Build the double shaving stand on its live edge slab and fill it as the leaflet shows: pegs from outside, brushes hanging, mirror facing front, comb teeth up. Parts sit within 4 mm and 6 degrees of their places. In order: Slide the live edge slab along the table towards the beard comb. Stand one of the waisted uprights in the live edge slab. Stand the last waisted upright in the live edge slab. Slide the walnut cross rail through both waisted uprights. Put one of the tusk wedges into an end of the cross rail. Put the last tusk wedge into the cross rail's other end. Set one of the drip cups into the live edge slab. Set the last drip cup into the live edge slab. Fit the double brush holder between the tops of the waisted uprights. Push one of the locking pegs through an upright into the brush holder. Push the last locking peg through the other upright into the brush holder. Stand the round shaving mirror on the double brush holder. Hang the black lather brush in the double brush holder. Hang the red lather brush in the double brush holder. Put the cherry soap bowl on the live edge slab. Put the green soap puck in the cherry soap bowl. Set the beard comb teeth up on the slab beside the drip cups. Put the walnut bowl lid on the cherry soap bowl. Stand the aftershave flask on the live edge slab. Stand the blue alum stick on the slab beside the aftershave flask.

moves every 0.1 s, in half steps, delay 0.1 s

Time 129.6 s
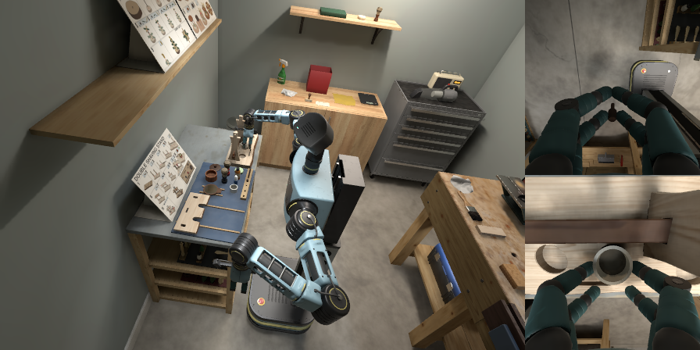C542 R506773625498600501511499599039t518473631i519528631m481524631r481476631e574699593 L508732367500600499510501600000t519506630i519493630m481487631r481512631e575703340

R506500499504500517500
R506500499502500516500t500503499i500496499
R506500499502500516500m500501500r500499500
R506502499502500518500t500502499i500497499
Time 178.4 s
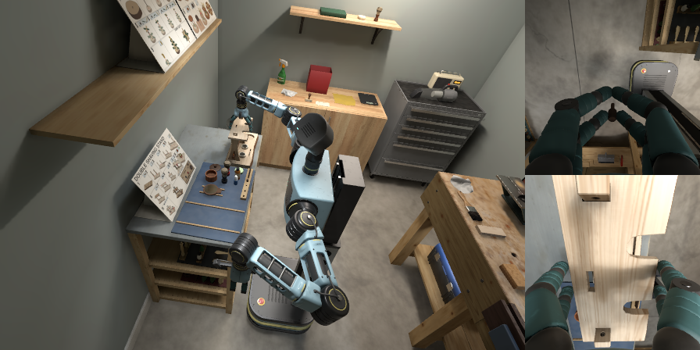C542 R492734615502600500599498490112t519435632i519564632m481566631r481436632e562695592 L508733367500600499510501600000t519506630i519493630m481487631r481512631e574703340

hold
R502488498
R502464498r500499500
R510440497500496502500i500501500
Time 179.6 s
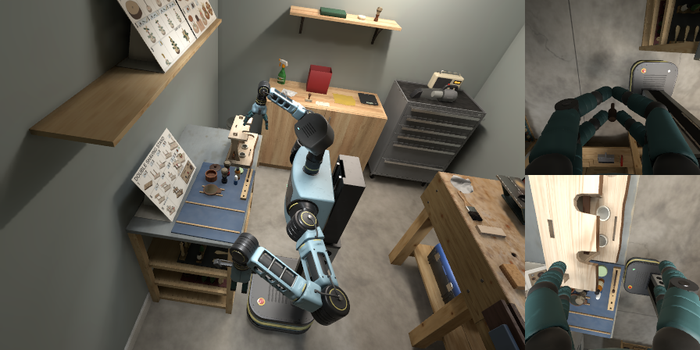C542 R516718599490599499599510501112t519434631i519566631m481566631r481434631e587698591 L508732367500600499510501600000t519506630i519493630m481487631r481512631e574703340

R560566391500494486500e572482475
R553564404502492486500
R542554423502492488500
R529540447499492492500
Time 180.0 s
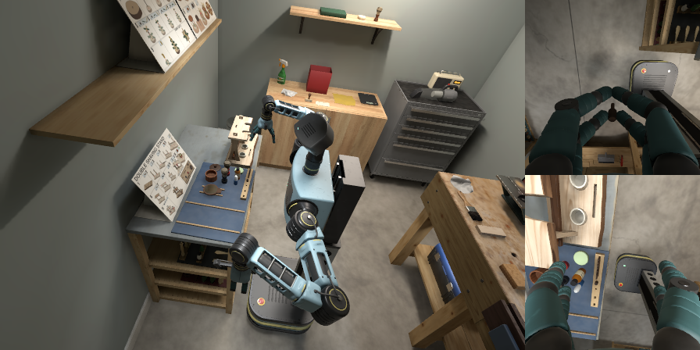C542 R526729580497600501600503505112t519434631i519566631m481566631r481434631e600697587 L508732367500600499510501600000t519506630i519493630m481487631r481512631e574703340

R516522472499496494500
hold
hold
hold
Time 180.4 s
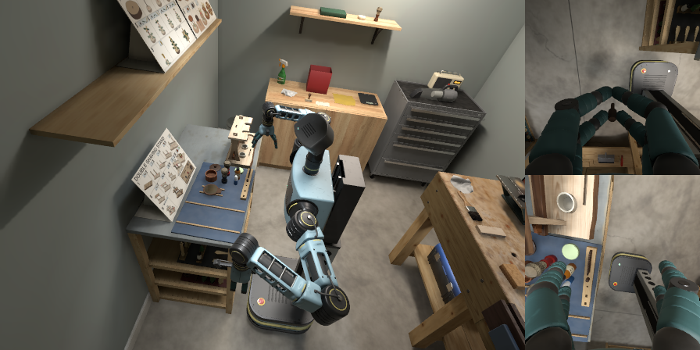C542 R529733575500600501600500507112t519434631i519566631m481566631r481434631e602696586 L508732367500600499510501600000t519506630i519493630m481487631r481512631e574703340

hold
R502500498 B499496500
B498488500
B497478500
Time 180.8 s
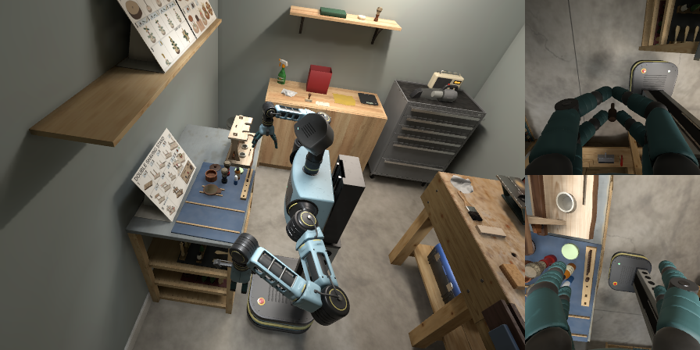C542 R529733575501600501600499507112t519434631i519566631m481566631r481434631e602696586 L508733367500600500510500600000t519506630i519493630m481487631r481512631e575703340

B496470500
R503504510 B494461500
B493454500
B492448500
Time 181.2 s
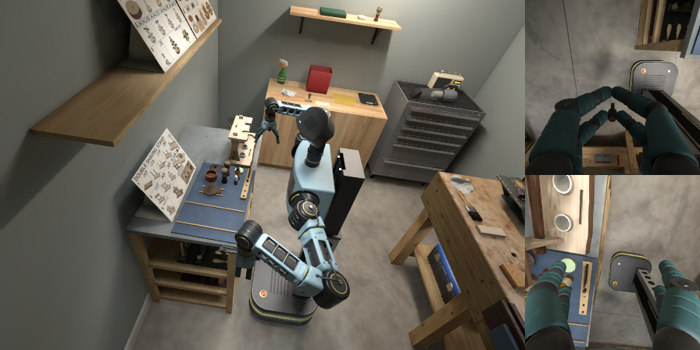C542 R533733590501600500600499507112t519434631i519566631m481566631r481434631e606696598 L512733382500600500510500600000t519506630i519493630m481487631r481512631e577703353

B492443500
B491438500
B490435500
B490434500
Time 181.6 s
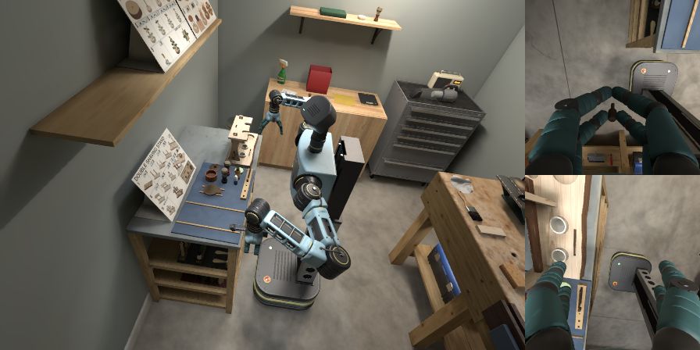C542 R539733615501600500600499507112t519434631i519566631m481566631r481434631e612696623 L518733407500600500510500600000t519506630i519493630m481487631r481512631e584703377

B490435500
B491436500
B491438500
B491442500
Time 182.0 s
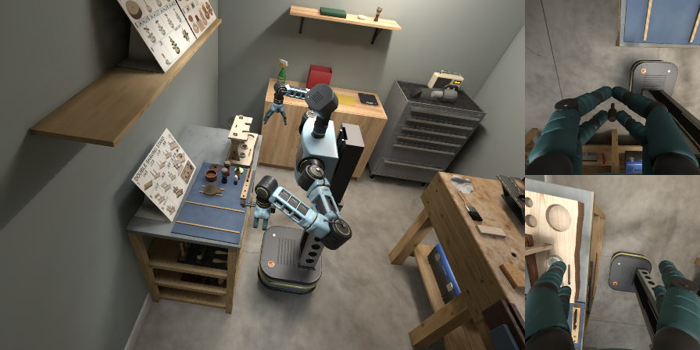C542 R548733646500600500600500507112t519434631i519566631m481566631r481434631e621696657 L526732438500600499510501600000t519506630i519493630m481487631r481512631e593703411

B492448500
B494454500
B495462500
B495470500
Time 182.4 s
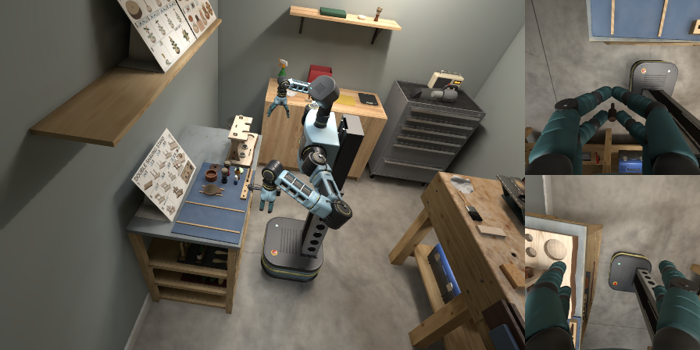C542 R553733667500600500600500507112t519434631i519566631m481566631r481434631e626696677 L531732459500600499510501599000t519506630i519493630m481487631r481512631e598703431

B496478500
B498487500
hold
hold
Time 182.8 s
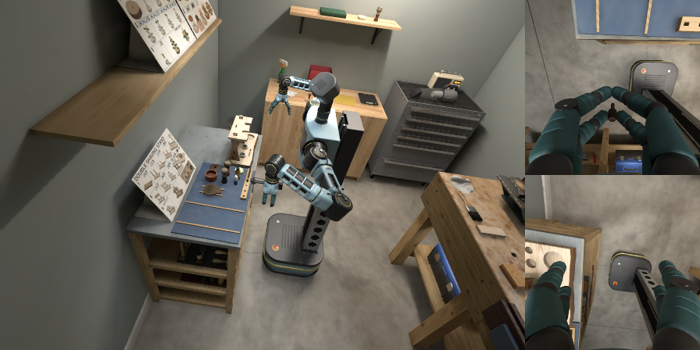C542 R555733673500600500600500507112t519434631i519566631m481566631r481434631e627696683 L533732465500600499510501600000t519506630i519493630m481487631r481512631e600703437

hold
hold
hold
L493488525507508507500e496492499
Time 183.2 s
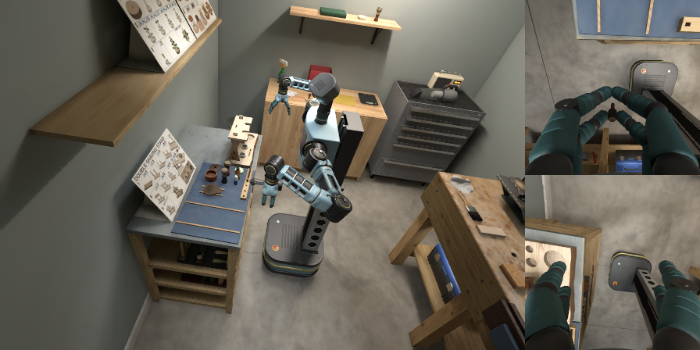C542 R554733672501600500600499507112t519434631i519566631m481566631r481434631e627696683 L533733464500600500510500600000t519506630i519493630m481487631r481512631e599703437

L479478550516516514500e492488497
L466472578525528521500e480490495
L455472601533534526500e469496494
L447476616536540531500e465496493
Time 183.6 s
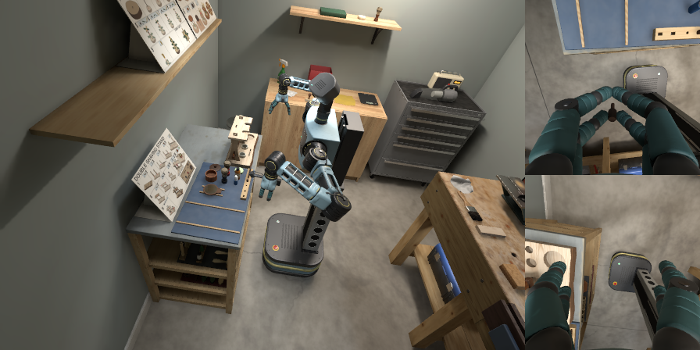C542 R554733672501600500600499507112t519434631i519566631m481566631r481434631e627696683 L529729474492599510521492597000t519506630i519493630m481487631r481512631e598702437

L444482626540542533500e460498495
L443488628542542534500
L443492628542542534500
L441494628542542534500
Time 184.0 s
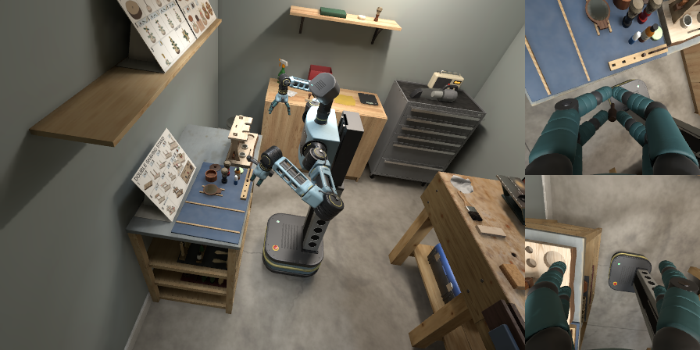C542 R554733672501600500600499507112t519434631i519566631m481566631r481434631e627696683 L517726500479589539551476582000t519506630i519493630m481487631r481512631e587700436

L441496628542542534500
L441500628544542536500
L443502628544540536500
L443502628542540536500
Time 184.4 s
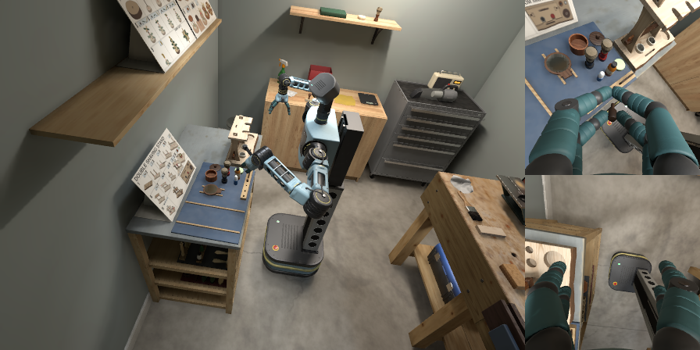C542 R554733672501600500600499507112t519434631i519566631m481566631r481434631e627696683 L506726523477572566575470559000t519506630i519493630m481487631r481512631e575698436

L443504630542540536500
L443504630542540536500e390494538
L443506630542540536500
L445508630542540536500
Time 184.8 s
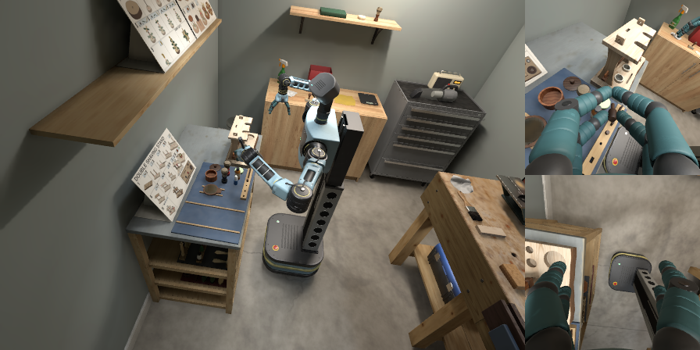C542 R554733672501600500600499507112t519434631i519566631m481566631r481434631e627696683 L496726548485549586592476529000t519506630i519493630m481487631r481512631e555697442

L447508632542540534500
L451506631540538533500
L458504624538534531500
L469502603533528526500e435594595
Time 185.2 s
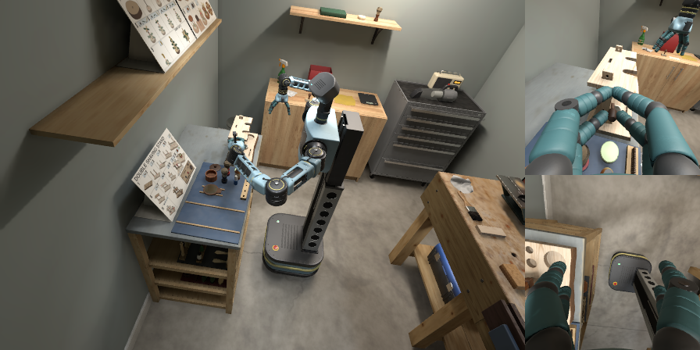C542 R554733673501600500600499507112t519434631i519566631m481566631r481434631e628696683 L489726568500528596599489504000t519506630i519493630m481487631r481512631e539704453

L478500578526520519500e457582581
L490500543517510512500
L498498518
hold
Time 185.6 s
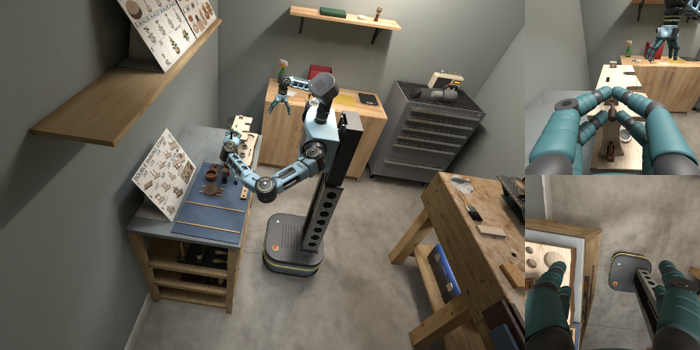C542 R554733673501600500600499507112t519434631i519566631m481566631r481434631e628696683 L485726582509515598600500491000t519506630i519493630m481487631r481512631e530718468

hold
L500500498500500500500
L500500498
hold
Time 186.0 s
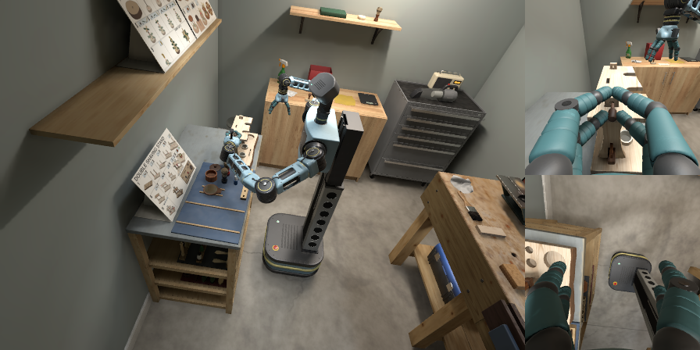C542 R554733673501600500600499507112t519434631i519566631m481566631r481434631e628696683 L485726582509514599600500491000t519506630i519493630m481487631r481512631e530719469

hold
hold
L502500502
L499500506e497508510
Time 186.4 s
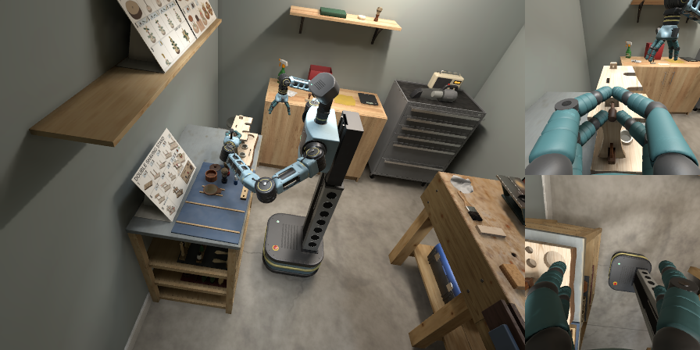C542 R554733673501600500600499507112t519434631i519566631m481566631r481434631e628696683 L485727582509514599600500491000t519506630i519493630m481487631r481512631e529719469

L501500510e496510512
L503500510e496510512
L504500513e496508512
L505500511e496508512
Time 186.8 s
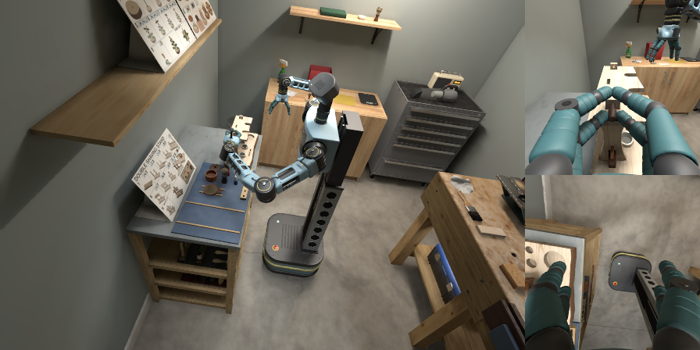C542 R554733673501600500600499507112t519434631i519566631m481566631r481434631e628696683 L485727584509514599600500491000t519506630i519493630m481487631r481512631e529720470

L505498511e496508512
L502498512e496508512
L502498512e495506511
Le497504508
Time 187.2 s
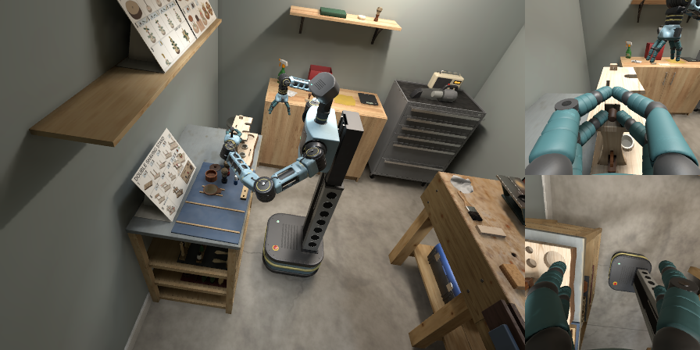C542 R554733673501600500600499507112t519434631i519566631m481566631r481434631e628696683 L485727587509514599600500491000t519506630i519493630m481487631r481512631e528721473

hold
hold
hold
hold
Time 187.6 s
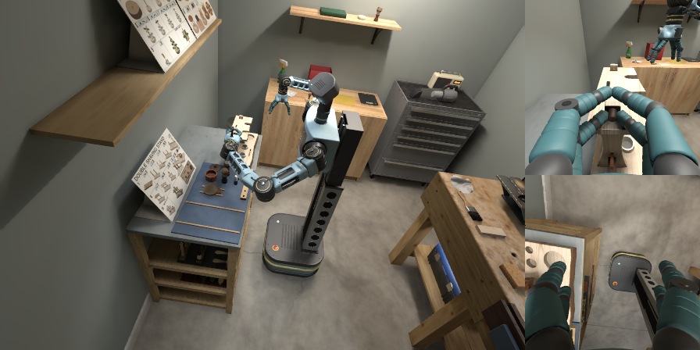C542 R554733673501600500600499507112t519434631i519566631m481566631r481434631e628696683 L485727587509514599600500491000t519506630i519493630m481487631r481512631e528722473

hold
hold
L502500496
hold
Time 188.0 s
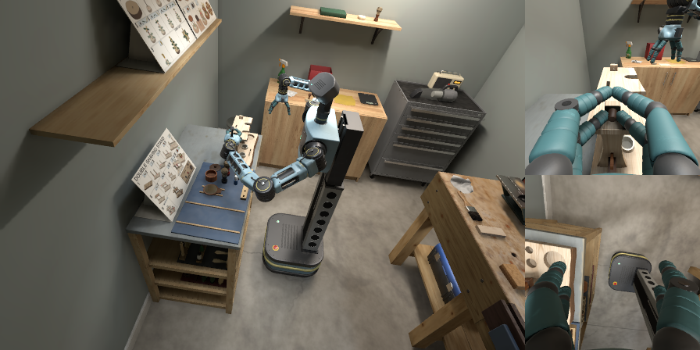C542 R554733673501600500600499507112t519434631i519566631m481566631r481434631e628696683 L485727587509514599600500491000t519506630i519493630m481487631r481512631e528722473

hold
L502498496
hold
hold
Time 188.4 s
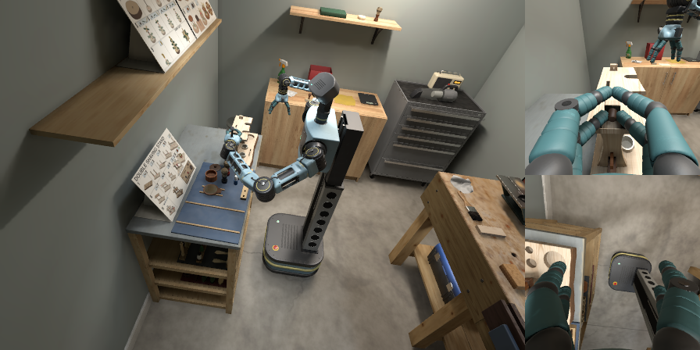C542 R554733673501600500600499507112t519434631i519566631m481566631r481434631e628696683 L485727587509514599600500491000t519506630i519493630m481487631r481512631e528722473

hold
Lt500499500i500503499m500505498r500495498
Lt500504501i500498500m500501499r500499500
Lt500510501i500491501m500496500r500504500
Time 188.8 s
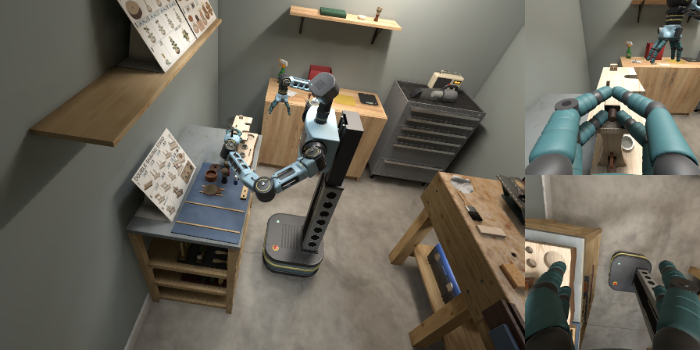C542 R554733673501600500600499507112t519434631i519566631m481566631r481434631e628696683 L485727587509514599600500491000t519506630i519493630m481487631r481512631e528722473

Lt500512501i500489501m500494500r500506500
Lr500506500
Lt500504500i500495500r500504500
Lr500501500
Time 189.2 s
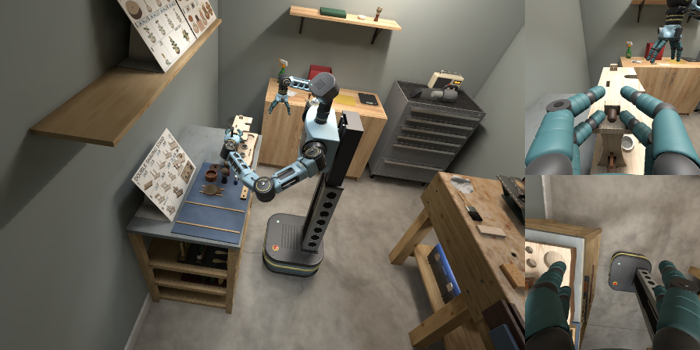C542 R554733673501600500600499507112t519434631i519566631m481566631r481434631e628696683 L485727587509514599600500491019t519518632i519483631m481482631r481518631e528722473

hold
hold
hold
R496492481500486500500t500511500i500489500m500489500r500511500 L501496474e509508489
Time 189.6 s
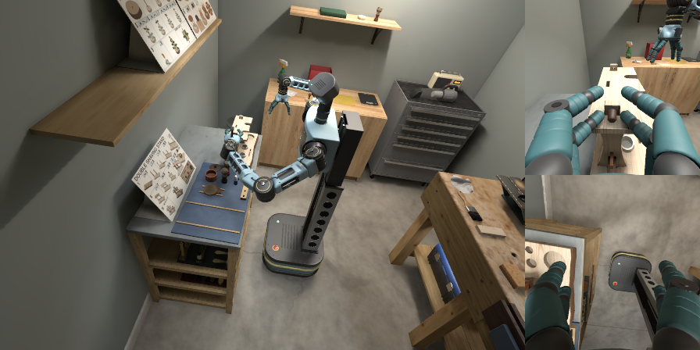C542 R554733673501600500600499507112t519434631i519566631m481566631r481434631e628696683 L485727587509514599600500491021t519518631i519481631m481481631r481519631e528722473

R493486463500470500500t500512500i500488500m500488500r500512500 L498492449e519510474
R486480440500450500500t500510499i500490499m500489499r500510499 L502490422496498499500e530500453
R479480425500438498500t500510499i500491499m500489499r500509499 L508490404490496499500e538482438
R477482414500428498500t500511500i500490500m500489500r500510500 L522490388480492497500e551456418
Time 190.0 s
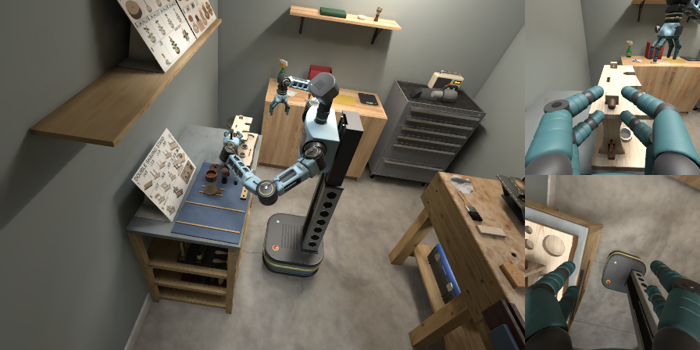C542 R552731666501600500596499527092t519447631i519554631m481554631r481445632e624696685 L485726577508516598600500492021t519518631i519481631m481481631r481518631e531722468

R475488410500426498500t500512500i500489500m500487500r500511500 L536492376472488498500
R476494408500424498500t500512500i500489500m500487500r500511500 L549492369466486498500
R476500406500424498500t500512500i500489500m500488500r500511500 L555492368464486495500
R476504406498424498500t500512500i500489500m500488500r500511500 L557492368464486495500
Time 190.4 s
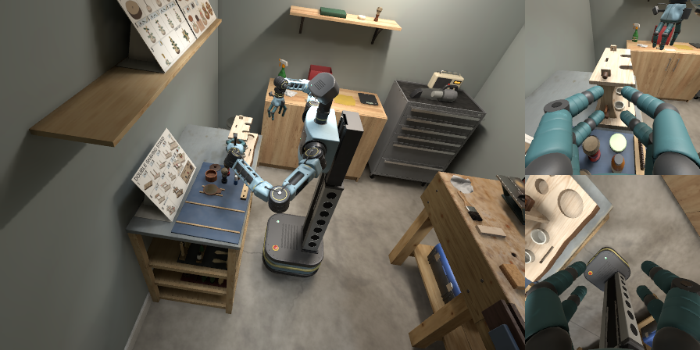C542 R547729650502600502574497567065t519462631i519542631m481539631r481458631e609696689 L491725555500532595600498500021t519518631i519481631m481481631r481518631e543713452

R474506408498424498500t500512500i500488500m500488500r500511500 L559494368464486495500
R474508408498424498500t500512500i500488500m500488500r500512500 L561494371462486497500
R474512408498424498500t500512500i500488500m500488500r500512500 L561494373462486495500
R476514408499426496500t500505500i500487500m500490500r500513500e383498471 L563496373462486495500
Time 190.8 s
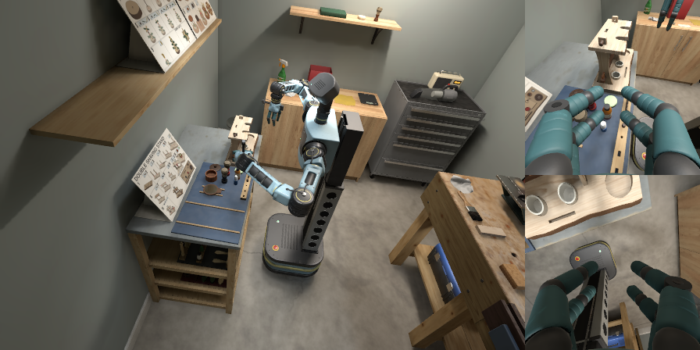C542 R541731631503600504529496596033t519478631i519527632m481524631r481472632e583696689 L502724529491555583599498512021t519518631i519481631m481481631r481518631e568699437

R475516410499426496500t500504500i500494500m500495500r500506500 L563498373462486495500
R475516410498424498500t500502500i500494500m500496500r500506500 L565500373462486495500e617460497
R475518410498424498500t500504499i500496499m500496499r500505499 L565502373464484495500e614466509
R475520410498424498500t500507498i500490497m500490497r500511497 L566504375464484495500e613472517
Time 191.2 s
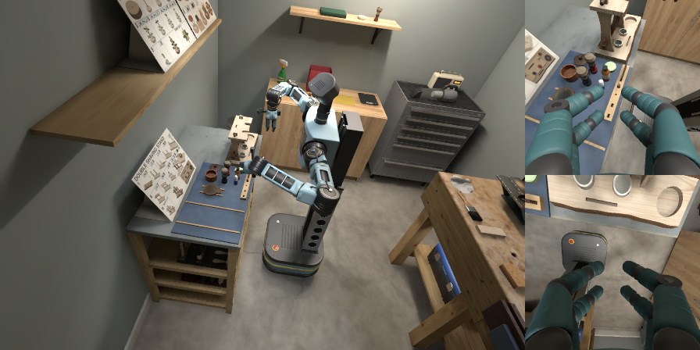C542 R537733617504600505488496599021t519482631i519520632m481518631r481480632e568695684 L511724508485570570598500521021t519518631i519481631m481481631r481518631e585692436

R475522410498424498500t500501500i500498500m500499500r500502500e410498432 L566506375462484495500
R475522412498424498500t500498501m500502501e420488429 L566510375462486495500
R475524412500424498500r500497501 L564516377462486495500
R475526414500424500500 L561522383464486495500
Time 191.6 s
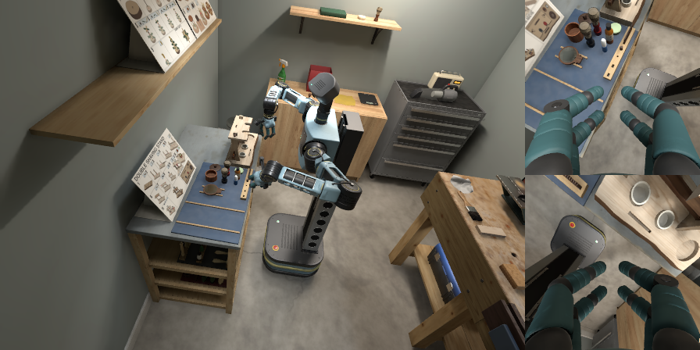C542 R532737601504600507444496583016t519484631i519516631m481515631r481484631e550695672 L522726485480584551595504531021t519518631i519481631m481481631r481518631e605686440

R475526414498426498500i500501500 L558526393466486496500
R475528414498426498500 L547528413470488494500
R475530414500424498500 L536524436476490495500
R474532416500424500500 L521516462
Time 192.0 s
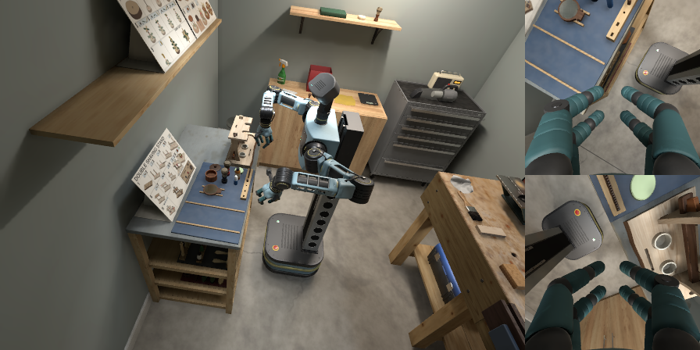C542 R527742585503600509412498548018t519483631i519517631m481517631r481483631e538696657 L530731467478592533592509538021t519518631i519481631m481481631r481518631e618683446

R474534416500424500500
R476536418500424500500
R476536418500424500500
R476538418500424500500
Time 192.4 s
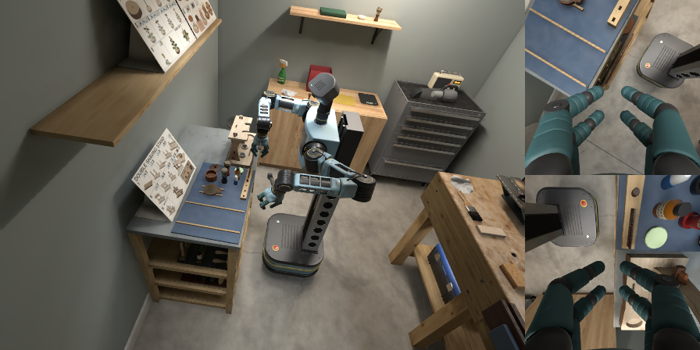C542 R522748570500599511400499503018t519483631i519517631m481517631r481483631e531699642 L532733463478593529592509539021t519518631i519481631m481481631r481518631e620682448

R476540420500424502500
R476546422500424502500
R477548425502424502500
R479550429502426502500
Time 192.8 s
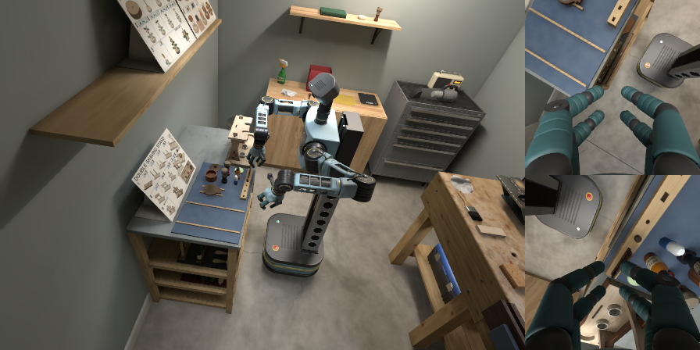C542 R517757554495599511413501451018t519483631i519517631m481517631r481483631e528701624 L532733463479593528592509539021t519518631i519481631m481481631r481518631e620682448

R480550435501432504500
R484544450499444504500
R488534464499458504500
R492520483500474502500
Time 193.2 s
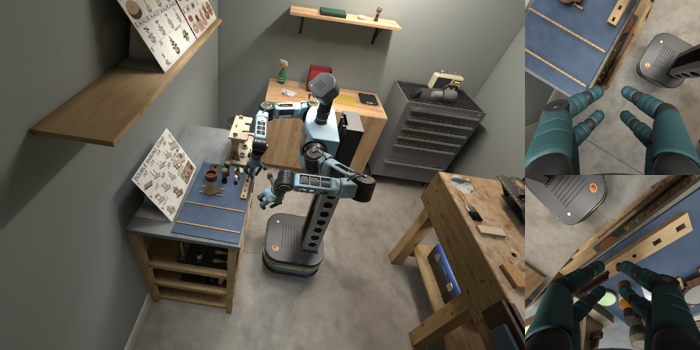C542 R514764544491599510434501425018t519483631i519517631m481517631r481483631e529703615 L532733463479593528592509539021t519518631i519481631m481481631r481518631e620682448

R497508494
hold
R502500502498500502500
hold
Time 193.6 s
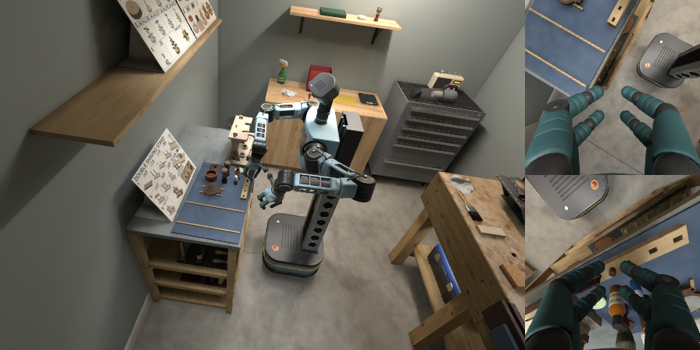C542 R513766542489599509440500420018t519483631i519517631m481517631r481483631e529704613 L532733463479593528592509539021t519518631i519481631m481481631r481518631e620682448

hold
hold
hold
L501498504
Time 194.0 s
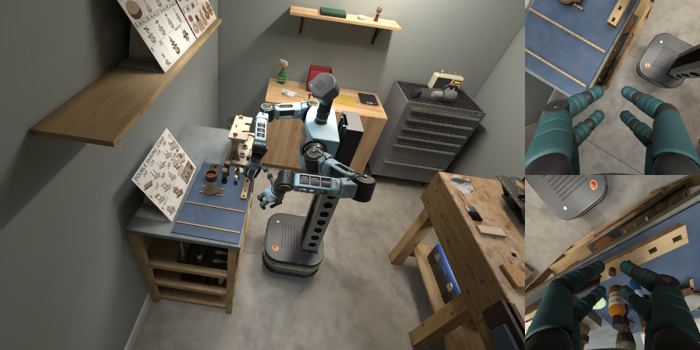C542 R513766542489599508440500420018t519483631i519517631m481517631r481483631e529704614 L532733463479593529592509539021t519518631i519481631m481481631r481518631e620682448

R501498504
hold
L503498504
hold
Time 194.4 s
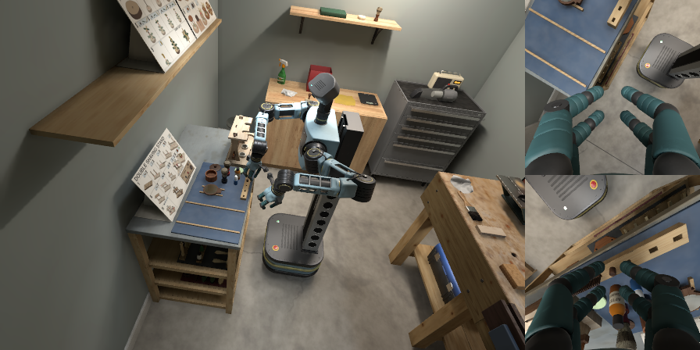C542 R513766543489599508440500420018t519483631i519517631m481517631r481483631e529704614 L532733463479593529592509539021t519518631i519481631m481481631r481518631e620682448

hold
hold
R502516502
R502532502
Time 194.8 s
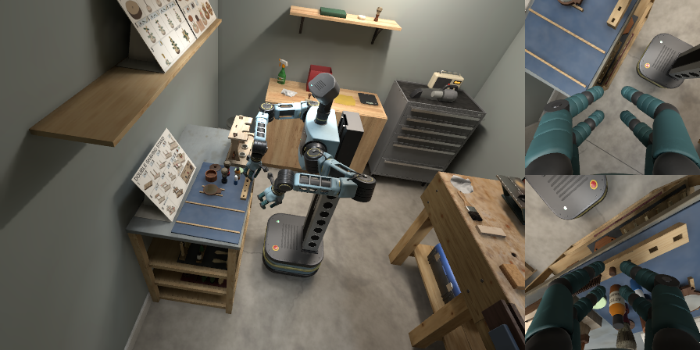C542 R513766543489599508440500420018t519483631i519517631m481517631r481483631e529704614 L532733464479593529592509539021t519518631i519481631m481481631r481518631e621682448

R502542502500502500500
R502542500
R502538500
R502532500
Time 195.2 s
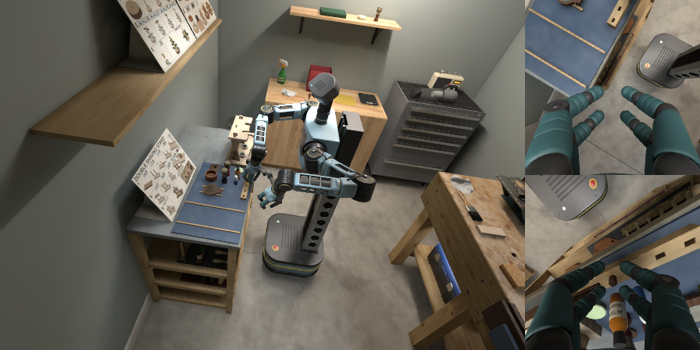C542 R513774543489599508439500421018t519483631i519517631m481517631r481483631e529708613 L532733464479593529592509539021t519518631i519481631m481481631r481518631e621682448

R502520502
hold
hold
Rt500506500i500495500m500495500r500505500
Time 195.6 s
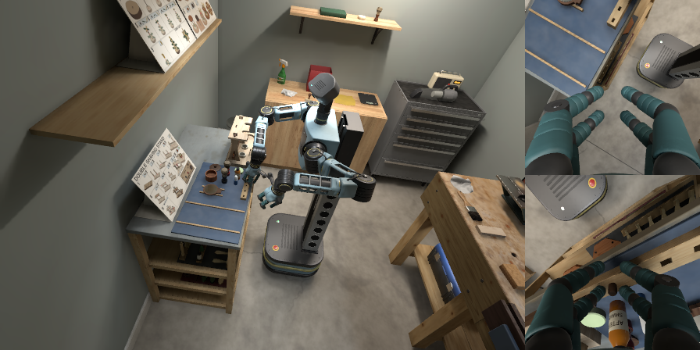C542 R513777543489599508439500421018t519483631i519517631m481517631r481483631e530709613 L532733464479593529592509539021t519518631i519481631m481481631r481518631e621682448

hold
Rt500506500i500495500m500495500r500505500
Rt500506500i500495500m500495500r500505500
Rt500506500i500495500m500499500r500501500
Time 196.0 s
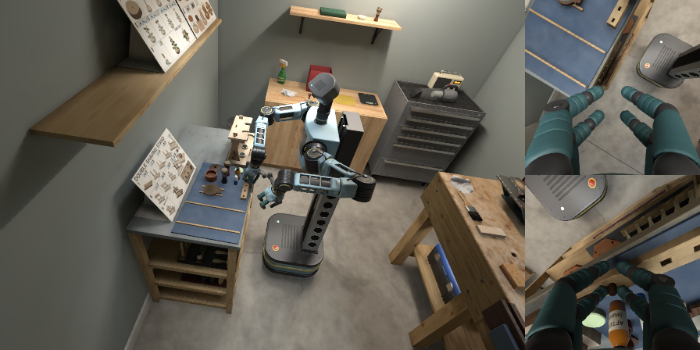C542 R513777543489599508439500421007t519489631i519512631m481513632r481487632e530709613 L532733464479593529592509539021t519518631i519481631m481481631r481518631e621682448

Rt500506500i500495500
R502498502i500495500m500500499r500500499
R502484502t500503498i500496498m500493497r500507497
R502468502t500505497i500493496m500490496r500510496
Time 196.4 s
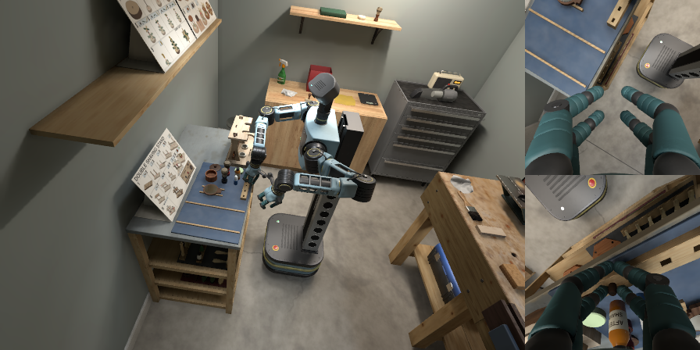C542 R513777543489599508439500421000t519495632i519508632m481513632r481486632e530709613 L532733464479593529592509539021t519518631i519481631m481481631r481518631e621682448

R502460500t500503498i500496497m500492498r500508498
R504462501i500496498m500493498r500507498
R504474501
hold
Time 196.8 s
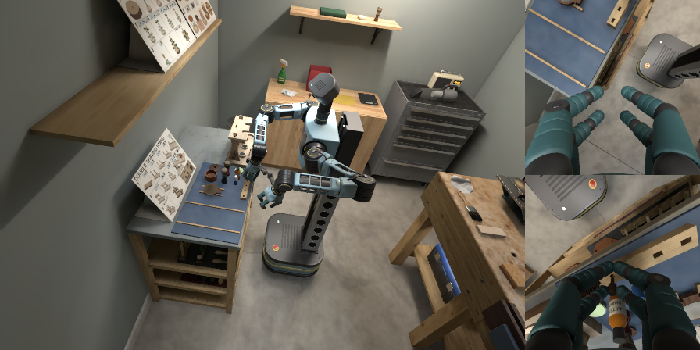C542 R513770542489599508439500421000t519495631i519508631m481512632r481488632e529705613 L532733464479593529592509539021t519518631i519481631m481481631r481518631e621682448

hold
hold
R506478503
R514456502
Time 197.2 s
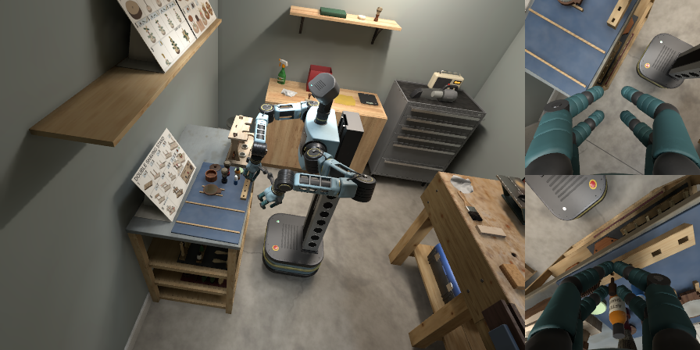C542 R513770542489599508439500421000t519495631i519508631m481512632r481488632e529705613 L532733464479593529592509539021t519518631i519481631m481481631r481518631e621682448

R526430499t500502499
R536414499
R547410498i500496499
R551416498t500502499
